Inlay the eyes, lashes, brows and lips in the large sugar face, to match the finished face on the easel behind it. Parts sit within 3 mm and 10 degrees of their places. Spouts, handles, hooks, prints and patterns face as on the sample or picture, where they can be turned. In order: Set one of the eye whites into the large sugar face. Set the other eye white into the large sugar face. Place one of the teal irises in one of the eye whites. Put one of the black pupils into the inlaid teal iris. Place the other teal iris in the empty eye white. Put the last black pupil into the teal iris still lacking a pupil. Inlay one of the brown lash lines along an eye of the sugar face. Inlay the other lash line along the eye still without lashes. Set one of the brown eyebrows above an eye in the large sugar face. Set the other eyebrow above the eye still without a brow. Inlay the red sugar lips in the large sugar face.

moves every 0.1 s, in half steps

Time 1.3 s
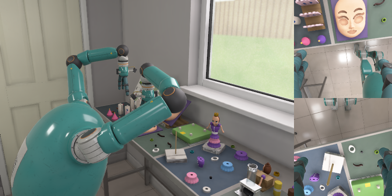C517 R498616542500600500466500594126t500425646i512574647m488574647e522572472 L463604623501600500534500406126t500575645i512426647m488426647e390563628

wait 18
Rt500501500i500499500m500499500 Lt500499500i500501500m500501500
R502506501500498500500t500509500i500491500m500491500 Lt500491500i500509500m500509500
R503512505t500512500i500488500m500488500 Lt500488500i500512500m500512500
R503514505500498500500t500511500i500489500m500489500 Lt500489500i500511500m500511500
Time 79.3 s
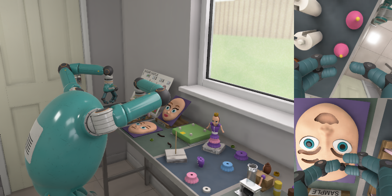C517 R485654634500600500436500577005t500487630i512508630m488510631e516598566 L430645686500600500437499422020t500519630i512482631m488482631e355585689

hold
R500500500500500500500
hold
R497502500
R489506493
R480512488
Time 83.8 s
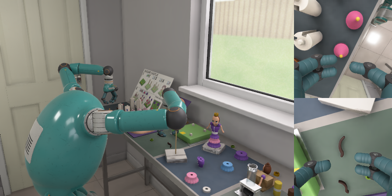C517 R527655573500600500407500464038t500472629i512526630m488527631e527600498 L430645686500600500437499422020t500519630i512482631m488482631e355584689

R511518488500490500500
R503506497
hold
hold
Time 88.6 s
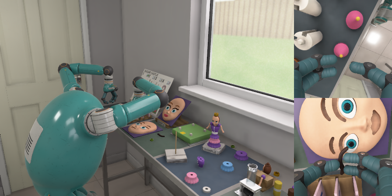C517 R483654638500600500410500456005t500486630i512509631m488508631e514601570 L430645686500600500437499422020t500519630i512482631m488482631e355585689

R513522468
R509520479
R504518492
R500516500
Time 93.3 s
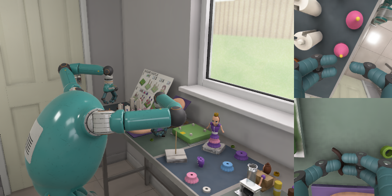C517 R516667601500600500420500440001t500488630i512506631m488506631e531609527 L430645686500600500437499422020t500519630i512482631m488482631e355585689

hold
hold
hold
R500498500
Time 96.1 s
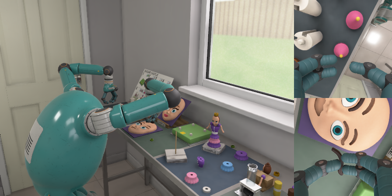C517 R501650612500600500560500580001t500488630i512506631m488506632e526591541 L430645686500600500437499422020t500519630i512482631m488482631e355585689

R491508508501552502500
R493512504500534500500
R497510500500516500500
hold
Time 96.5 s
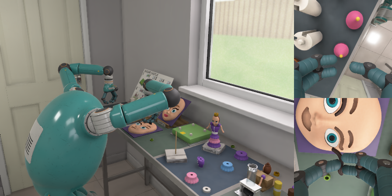C517 R500651613500600500580500561001t500488630i512506631m488506632e526591543 L430645686500600500437499422020t500519630i512482631m488482631e355585689

R500502500
R500500500500500500500
R500502503
R492508512
R484516521
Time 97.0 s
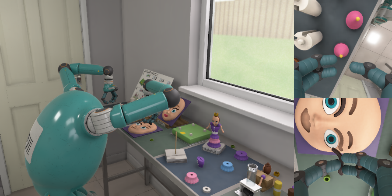C517 R499652614500600500580500560001t500488630i512506631m488506632e525591544 L430645686500600500437499422020t500519630i512482631m488482631e355585689

R481520530
R480522532500502500500
R486520520
R495518507
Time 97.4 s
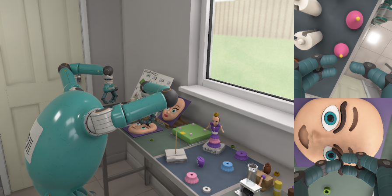C517 R495657620500600500580500560001t500488630i512506631m488506632e524594550 L430645686500600500437499422020t500519630i512482631m488482631e355585689

R500516500e500500500
R500516500
R500514500
R500514500
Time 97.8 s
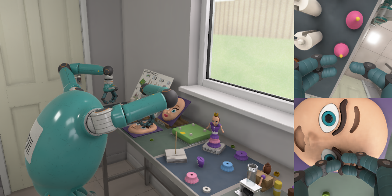C517 R495660620500600500580500560001t500488630i512506631m488506632e524595551 L430645686500600500437499422020t500519630i512482631m488482631e355585689

hold
hold
hold
Rt500502499i500500499m500497498 L501504507502484499500t500505500i500495500m500495500
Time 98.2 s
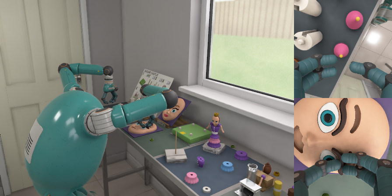C517 R496661620500600500580500560001t500488630i512506631m488506632e524595551 L430645686500600500437499422020t500519630i512482631m488482631e355585689

Rt500500499i500499500m500499500 L500508516502464499500
Rt500498500i500502500m500502500 L498512525500444500500t500504500
Rt500497500i500503500m500503500 L499516533501432502500
R500498500t500495500i500506500m500506500 L500518534501424502500
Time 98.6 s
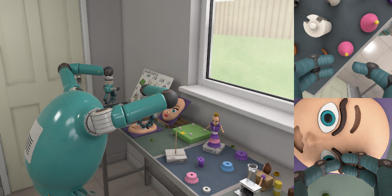C517 R496661620500600500580500560003t500486630i512507631m488507632e524595551 L430647691500600500470500405029t500524630i512478631m488478631e355584688

Rt500495500i500509500m500510499 L500518534500422500500
R500492500t500498500m500508499 L499518535502422499500
R502484499m500505499 L499518535503422500500
R508474488 L499516533501424502500
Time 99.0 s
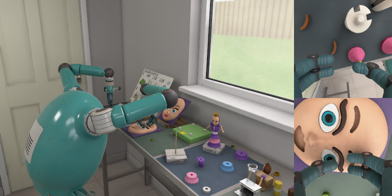C517 R496659620500600500580500560015t500483630i512515631m488515631e524594550 L430651698500600500527500404029t500524630i512478631m488478631e356585689

R515468471 L500516531500430500500
R529472441 L501522523502446499500
R544480416 L500524513503466500500
R552482401e519490392 L500516506501484502500
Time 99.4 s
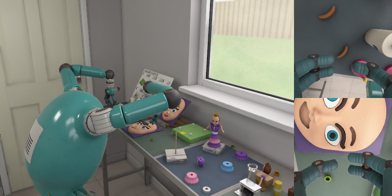C517 R501653609500600500580500560016t500483630i512516631m488516631e527592537 L430655703500600500563500422029t500524630i512478631m488478631e357585690

R554482397499500498500e511486386
R553482395e502490385
R553482395e494494385
R554482397e485494387
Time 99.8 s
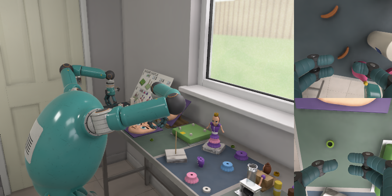C517 R513649586500600501580500560016t500483630i512516631m488516631e528590512 L430656703500600500564500423029t500524630i512478631m488478631e357586690

R554484397e476496389
R552482398e469496395
R547484405497500500500e465496406
R537486426
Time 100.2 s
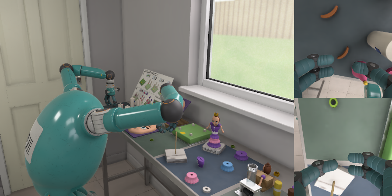C517 R524646565500600501580500560016t500483630i512516631m488516631e522589489 L430656703500600500564500423029t500524630i512478631m488478631e357586690

R525492450
R515496474
R506498492
hold
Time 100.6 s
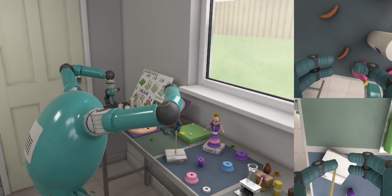C517 R528645558500600500580500560016t500483630i512516631m488516631e519589483 L430656703500600500564500423029t500524630i512478631m488478631e357586690

hold
hold
L500524500500504500500
L501548502500508500500
L500556503
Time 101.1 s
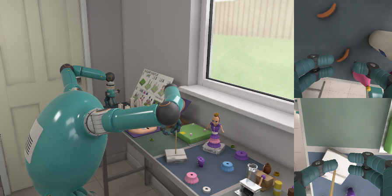C517 R528645558500600500580500560016t500483630i512516631m488516631e519589483 L430661703499600500562500421029t500524630i512478631m488478631e358587691

L500546503
L500526500
L502508499
hold
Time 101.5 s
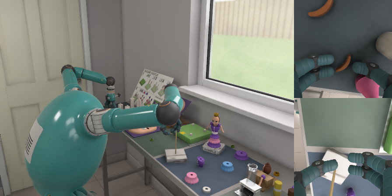C517 R528644558500600500580500560016t500483630i512516631m488516631e519589483 L430667704500600500561500421029t500524630i512478631m488478631e359588692

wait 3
L498500501
hold
L498498501
hold
hold
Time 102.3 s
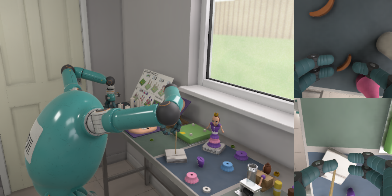C517 R528645558500600500580500560016t500483630i512516631m488516631e519589483 L430667704500600500561500421029t500524630i512478631m488478631e359588692

hold
Lt500494500i500505500m500505500
hold
Lt500494500i500505500m500505500
Li500505500m500505500
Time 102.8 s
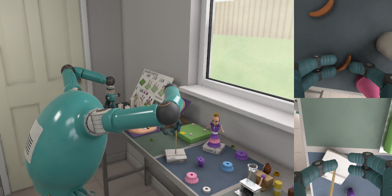C517 R528645558500600500580500560016t500483630i512516631m488516631e519589483 L430667704500600500561500421019t500518630i512482631m488482631e359588692

Lt500498500i500505500m500505500
Lt500498500i500505500m500505500
Lt500497500i500505500m500506500
Lt500496500i500505500m500506500
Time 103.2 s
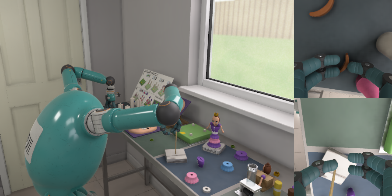C517 R528645558500600500580500560016t500483630i512516631m488516631e519589483 L430667704500600500561500421011t500516630i512488631m488488631e359588692

Lt500496500i500505500m500506500
Lt500496500i500505500m500506500
Lt500496500i500505500m500505500
L500502500t500500499i500501499m500501499
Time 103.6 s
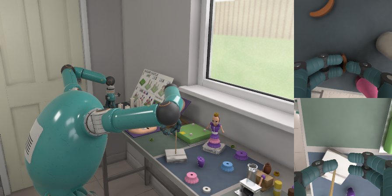C517 R528644558500600500580500560016t500483630i512516631m488516631e519589483 L430667704500600500561500421004t500513631i512491632m488492632e359588692

Lt500498497i500502498m500502497
hold
Lt500496498i500503498m500503498
L500496500i500503499
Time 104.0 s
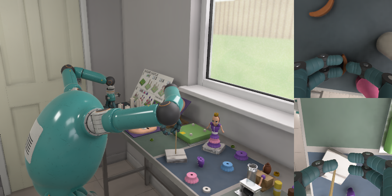C517 R528645558500600500580500560016t500483630i512516631m488516631e519589483 L430667704500600500561500421005t500513629i512491631m488492631e359588692

L500480500
L500458500
L502428499
L503406497e488494492
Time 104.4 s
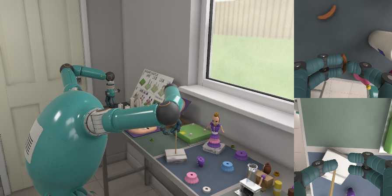C517 R528645558500600500580500560016t500483630i512516631m488516631e519589483 L430656704500600500561500421004t500513630i512491631m488492631e358586690

L515396484500492500500
L531402466499482498500
L553436442498468501500
R500500500 L570470419498458501500
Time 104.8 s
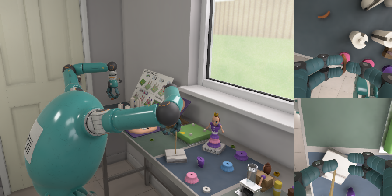C517 R528644558500600500580500560016t500483630i512516631m488516631e519589483 L438639694500600500574500433004t500513630i512491631m488492631e361588693

L580494409500454500500
L581500407500452500500e609540536
L581502407500450500500e621532525
L580500406500450500500
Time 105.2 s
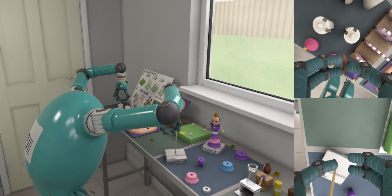C517 R528644558500600500580500560016t500483630i512516631m488516631e519589483 L455638674500600500593500462004t500513630i512491631m488492631e384596700

L580502406500450500500
L581502407498450501500
L581504407498450501500
L579510407500450500500e616494467
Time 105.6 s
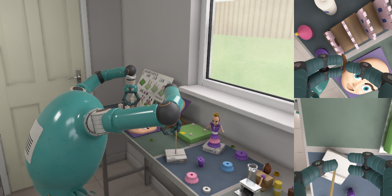C517 R528644558500600500580500560016t500483630i512516631m488516631e519589483 L472639654499600500600501497004t500513630i512491631m488492631e412601699

L577520408502452499500e601482461
L577528411502454499500e596488455
L572538415500456500500
L566542423499458498500
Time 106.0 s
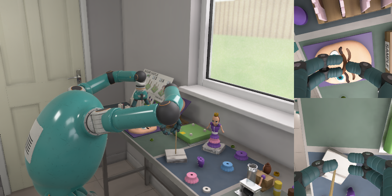C517 R528644558500600500580500560016t500483630i512516631m488516631e519588483 L488645635499600500595501530004t500513630i512491631m488492631e434599689

L549544443499468498500
L531534466499480498500
L514520486
hold
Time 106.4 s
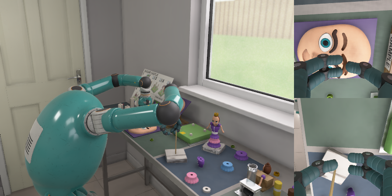C517 R528644558500600500580500560016t500483630i512516631m488516631e519588483 L494651629500600500591500542004t500513630i512491631m488492631e443603683

hold
hold
L493510511i500504497m500503499
L488520523
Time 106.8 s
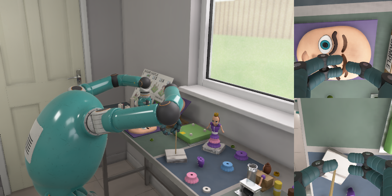C517 R528644558500600500580500560016t500483630i512516631m488516631e519588483 L493653630500600500591500542004t500513630i512491631m488492631e442603684

L483524533
L483522533
L490522522
L496520508
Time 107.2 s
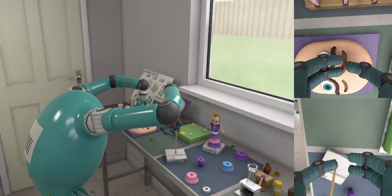C517 R528644558500600500580500560016t500483630i512516631m488516631e519588483 L490657636500600499591500542004t500513630i512492630m488492631e436606688

L500516500
L502514499
L500512500
L500510500
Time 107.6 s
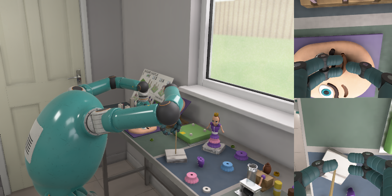C517 R528644558500600500580500560016t500483630i512516631m488516631e519588483 L491660636500600499591500542004t500513630i512492630m488492631e436607688

L500506500
hold
hold
Lt500497499i500502499
L500498500t500499500i500501500m500501500
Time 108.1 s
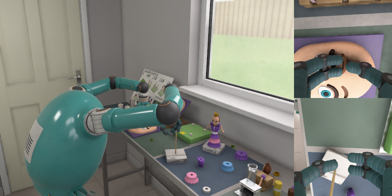C517 R528644558500600500580500560016t500483630i512516631m488516631e519588483 L491661636500600499591500542004t500513630i512492630m488492631e436608688

Lt500501500i500499500m500499500
L500496500t500502500i500498500m500497500
L500492500t500504500i500496500m500496500
L498484501t500509500i500489500m500488500
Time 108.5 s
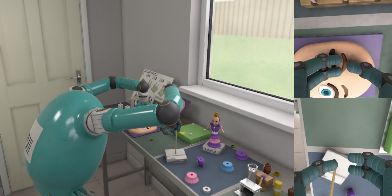C517 R528644558500600500580500560016t500483630i512516631m488516631e519588483 L491660636500600499591500542008t500515630i512490631m488490631e436607688

L497466505500504500500t500515500i500484500m500484499
L492448515500512500500t500511500i500486500m500485499
L482428534500526500500
L470420554500542500500
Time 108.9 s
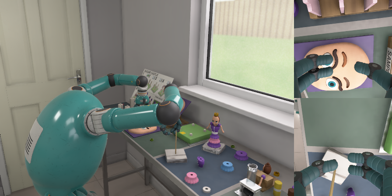C517 R528645558500600500580500560016t500483630i512516631m488516631e519588483 L488649639500600500594500533036t500528630i512475631m488475631e433602690

L459430572500556500500
L451450584500566500500t500500499
L447474592500572500500
L447490595500576500500
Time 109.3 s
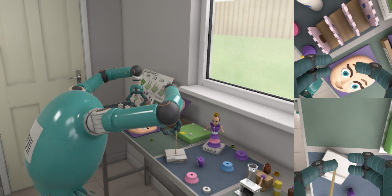C517 R528644558500600500580500560016t500483630i512516631m488516631e519588483 L479638657501600500599499487038t500528629i512474631m488473631e417599697

L444500595500576500500
L444500595500576500500e406492517
L446500593500576500500
L447500595500576500500
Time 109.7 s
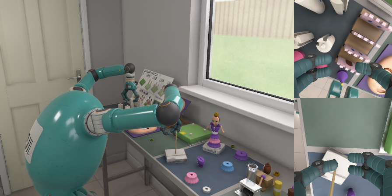C517 R528645558500600500580500560016t500483630i512516631m488516631e519589483 L467638677500600500578500437038t500528629i512474631m488473631e398598701

L447500595500576500500
L445500596500578500500
L444500595500578500500
L446502593500576500500
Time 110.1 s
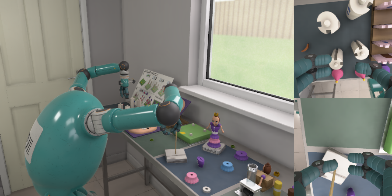C517 R528644558500600500580500560016t500483630i512516631m488516631e519589483 L455638698500600499532499405038t500528629i512474631m488473631e382597700

L447518592500574500500
L449538591502572499500
L454560579502564499500
L462574561500552500500
